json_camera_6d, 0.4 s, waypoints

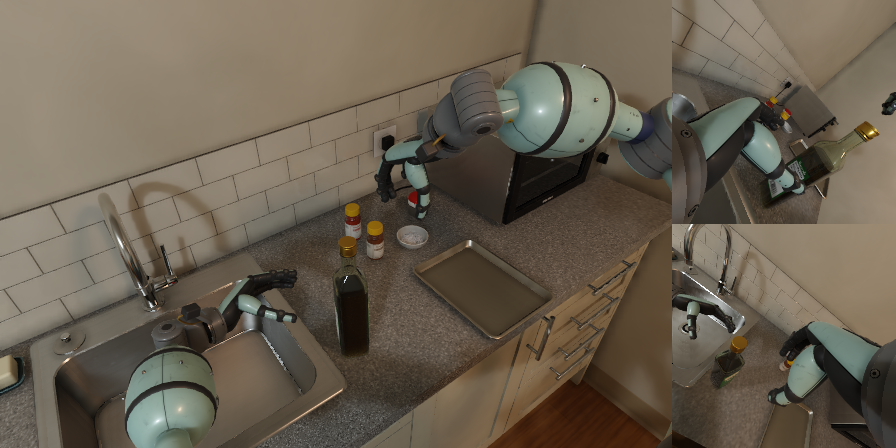R 112 -35 712, 7 79 61, -59 -46 66, 58, tips 15 10 125, 24 83 125, 6 83 125, -10 40 66. L -87 135 820, 99 4 13, 8 60 -79, 94, tips 15 8 124, 21 -101 126, 4 -101 125, -13 -102 121. Camera 1678, -6 -79 -61
{"right": {"position": [0.112, -0.035, 0.712], "rotation": [-0.803, 0.404, -0.439, -0.593, -0.459, 0.662], "gripper": 0.058, "thumb": [0.015, 0.010, 0.125], "index": [0.024, 0.083, 0.125], "middle": [0.006, 0.083, 0.125], "ring": [-0.010, 0.040, 0.066]}, "left": {"position": [-0.087, 0.135, 0.820], "rotation": [0.111, -0.797, -0.593, 0.077, 0.602, -0.795], "gripper": 0.094, "thumb": [0.015, 0.008, 0.124], "index": [0.021, -0.101, 0.126], "middle": [0.004, -0.101, 0.125], "ring": [-0.013, -0.102, 0.121]}}

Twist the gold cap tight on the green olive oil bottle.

{"done": true}
